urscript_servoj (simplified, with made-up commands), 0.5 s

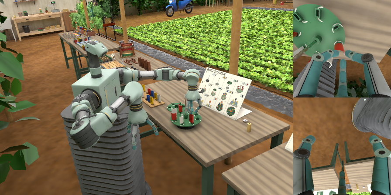R joints 102 62 -77 126 -121 133 108, 368 -291 278, 1 0 -100, -1 100 0, 142, tips 0 -82 147, 71 41 147, -71 41 147. L joints 77 38 -68 89 -142 125 -4, 551 227 150, 1 -6 -100, 99 -13 1, 21, tips 0 17 147, 15 -9 147, -18 -8 147. Torso joints 321. Base. Camera 744 -1220 942, -30 86 -42, 95 29 -9
right: servoj([1.7743, 1.0775, -1.3374, 2.2013, -2.1103, 2.3246, 1.8819])
right: rq_move(0)
right: set_thumb([0.000, -0.082, 0.147])
right: set_index([0.071, 0.041, 0.147])
right: set_middle([-0.071, 0.041, 0.147])
left: servoj([1.3482, 0.6710, -1.1898, 1.5496, -2.4817, 2.1783, -0.0617])
left: rq_move(218)
left: set_thumb([0.000, 0.017, 0.147])
left: set_index([0.015, -0.009, 0.147])
left: set_middle([-0.018, -0.008, 0.147])
set_torso([0.321])
set_base([0.000, 0.000, 0.0000])

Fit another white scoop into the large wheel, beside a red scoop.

left: servoj([1.5472, 0.8177, -1.2134, 1.8318, -2.3596, 2.3612, -0.2820])
left: set_thumb([0.000, 0.018, 0.146])
left: set_index([0.015, -0.009, 0.146])
left: set_middle([-0.016, -0.009, 0.146])
set_base([0.000, 0.000, 0.0002])
